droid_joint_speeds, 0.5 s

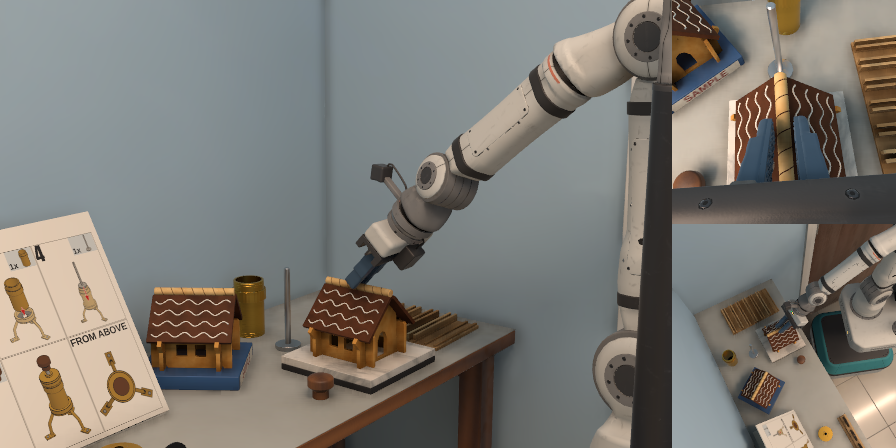R joints -15 -4 134 25 8 152, 509 133 142, 64 23 -73, 34 -94 0, 16. Torso joints 362. Camera -738 961 568, 82 -52 -22, -53 -85 -1

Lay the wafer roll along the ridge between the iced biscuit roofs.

[0.00, -0.03, -0.03, -0.15, 0.05, 0.15, 0.79, 0.000]
